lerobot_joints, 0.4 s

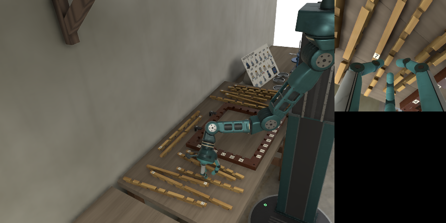R joints 56 25 67 36 -73 115, 395 -360 56, 0 0 -100, -100 -7 0, 34, tips 0 -25 153, 22 13 153, -22 13 153. Torso joints 811. Base. Camera 1277 169 1072, -65 -55 -52, -58 81 -12
{"j1.pos": 56.2, "j2.pos": 25.3, "j3.pos": 66.9, "j4.pos": 35.6, "j5.pos": -73.5, "j6.pos": 115.1, "grip.pos": 23, "thumb_x.pos": 0.0, "thumb_y.pos": -25.3, "thumb_z.pos": 152.5, "index_x.pos": 21.7, "index_y.pos": 12.5, "index_z.pos": 152.8, "middle_x.pos": -21.7, "middle_y.pos": 12.5, "middle_z.pos": 152.8, "t1.pos": 811.2, "forward.pos": 0.0, "left.pos": 0.0, "turn_left.pos": 0.0}

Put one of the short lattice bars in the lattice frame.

{"j1.pos": 56.2, "j2.pos": 25.5, "j3.pos": 61.3, "j4.pos": 36.8, "j5.pos": -68.4, "j6.pos": 111.8, "grip.pos": 22, "thumb_x.pos": 0.0, "thumb_y.pos": -24.7, "thumb_z.pos": 151.7, "index_x.pos": 20.3, "index_y.pos": 11.6, "index_z.pos": 152.8, "middle_x.pos": -20.3, "middle_y.pos": 11.6, "middle_z.pos": 152.8, "t1.pos": 811.2, "forward.pos": 0.0, "left.pos": 0.0, "turn_left.pos": 0.0}
